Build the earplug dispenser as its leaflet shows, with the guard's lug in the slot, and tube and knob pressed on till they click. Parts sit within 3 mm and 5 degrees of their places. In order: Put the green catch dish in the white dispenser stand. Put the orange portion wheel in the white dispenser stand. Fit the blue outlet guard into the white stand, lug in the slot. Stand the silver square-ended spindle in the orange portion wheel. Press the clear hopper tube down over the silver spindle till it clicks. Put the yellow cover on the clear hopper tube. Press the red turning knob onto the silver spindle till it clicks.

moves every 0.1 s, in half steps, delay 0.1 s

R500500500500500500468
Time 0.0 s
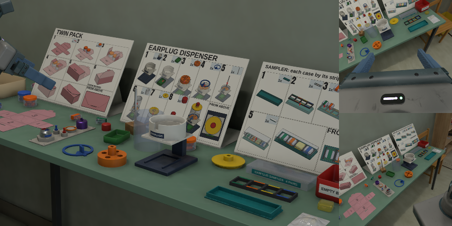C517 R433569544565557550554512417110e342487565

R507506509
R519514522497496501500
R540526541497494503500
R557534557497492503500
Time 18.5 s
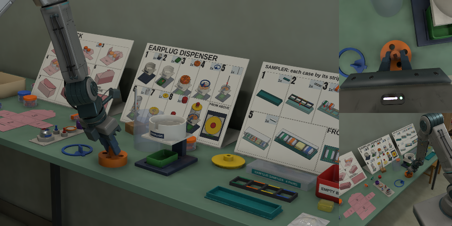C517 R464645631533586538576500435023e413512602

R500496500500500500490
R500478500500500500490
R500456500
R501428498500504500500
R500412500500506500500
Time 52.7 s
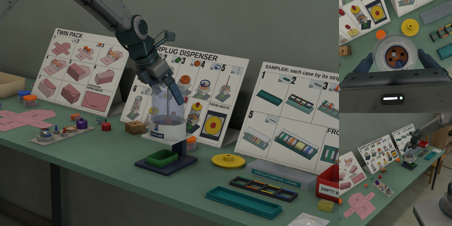C517 R503603630545585528553500415110e423507561

R467438479
R472434483500496500500
R487434490500492500500
R521452502500486500500
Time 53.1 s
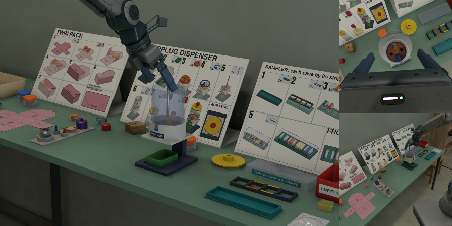C517 R498591627546584528553500415110e414501556

R567480520500484500500e556544488
R603508527500482500500e591574497
R616520528500480500500e600590502
R615520514503478499500e595598498
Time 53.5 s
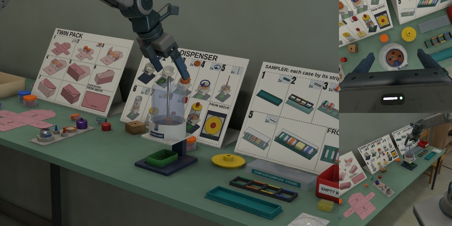C517 R505585628543584532560499420110e423508553

R614520499503478499500
R611528485501478498500
R605538479501476498500
R586562478501474498500
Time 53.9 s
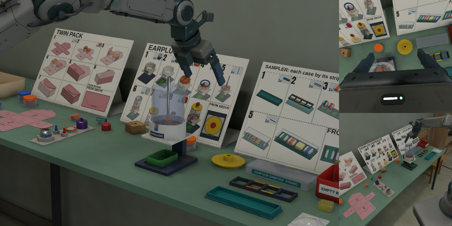C517 R531590630537584539573500432110e441529553

R563588482503476499500
R537606489501478498500
R517612496501480498500
R504612500501480498500
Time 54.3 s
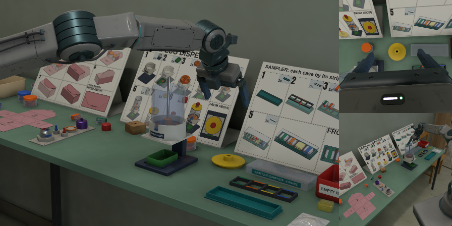C517 R544604627530584545583501444110e451550556

R500610500501482498500
R500592500501484498500
R499566502503488499500
R499538502
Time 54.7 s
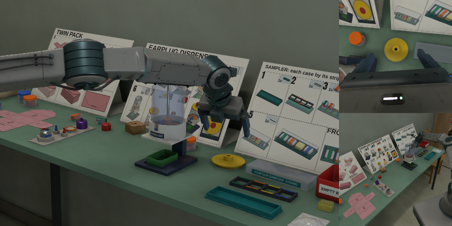C517 R545628627524584549590500457110e455565556

R498516499500498500500
hold
hold
hold
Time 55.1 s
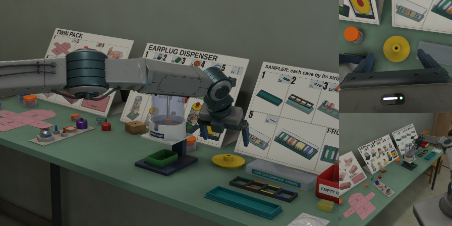C517 R544633627523583550591500459110e455569556

R504516506500500500460
R508532514500500500460
R510550519500500500464
R511554521
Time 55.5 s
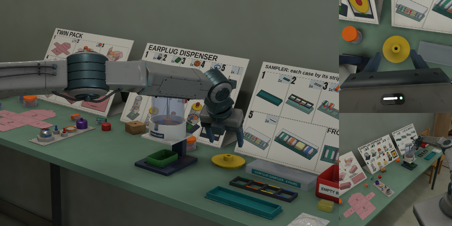C517 R545636628522583550591500459070e456571558

R512550520
R510540519
R509530516
R506522513
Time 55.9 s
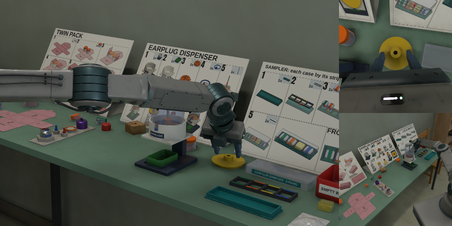C517 R547646632522583550591500460054e456580565

R505514510
hold
R500500500
hold
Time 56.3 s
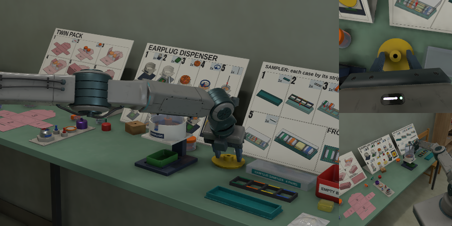C517 R548649634523583550591500459054e456584570

hold
R500500500500500500460
R500500500500500500460
R500500500500500500460
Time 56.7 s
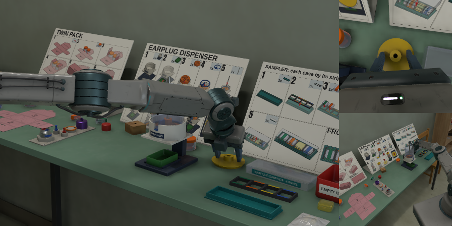C517 R548649634523583550591500459043e456583569

R500500500500500500490
R500486500500500500490
R500466500500500500490
R500434500500502500500
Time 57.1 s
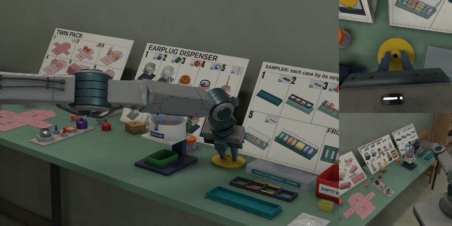C517 R548648634522583550591500459027e456583569

R500410500500506500500
R500390500500510500500
R501384498500512500500e492418488
R499382497500512500500
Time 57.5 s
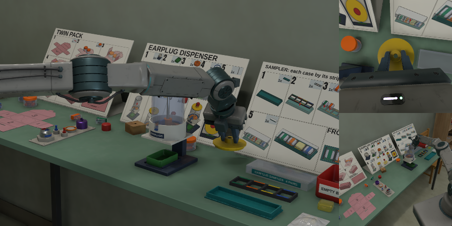C517 R548632634525583549590500456027e456572566

R497382497500512500500
R491384490499514502500
R482388480500514500500
R466398465500516500500
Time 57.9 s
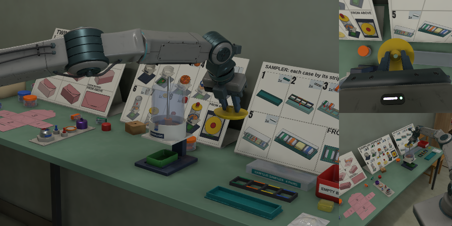C517 R548609633529583547585500448027e453557564

R447416449500516500500
R428434442502516501500
R413450443502516501500
R403456452499514502500
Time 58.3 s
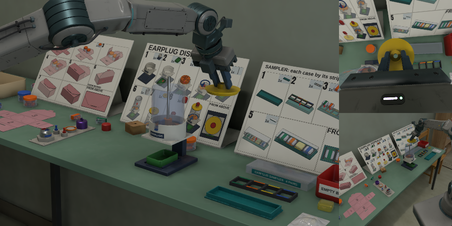C517 R538591624534583543579499439027e445537550

R397458462499514502500e415398454
R401460474499512502500e415408471
R410466482499510502500e421424482
R430474492499506502500
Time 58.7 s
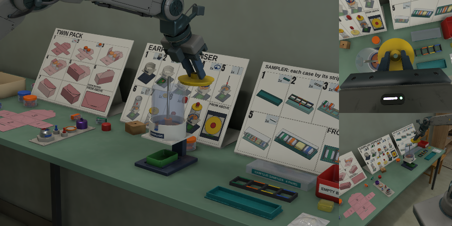C517 R519583615539583540572500431027e428517539

R454484497500504500500
R473490498
R486494499502502501500
R494496500
